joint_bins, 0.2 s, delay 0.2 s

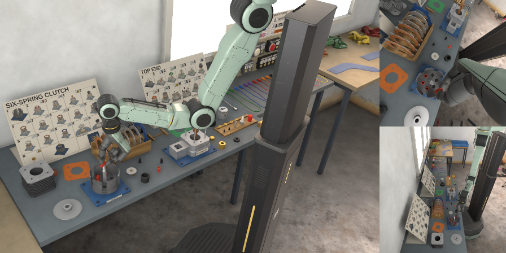R joints -50 15 93 -2 -113 169, 417 365 171, 27 45 -85, -43 -74 -52, 0, tips 21 43 148, 22 71 150, 8 54 76, -13 51 67. Torso joints 794. Base. Camera -424 1201 1178, 41 -71 -58, -84 -54 8

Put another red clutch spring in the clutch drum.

128 144 89 129 129 130 1 128 128 128 128 128 128 128 128 128 128 128 128 128 128 128 128
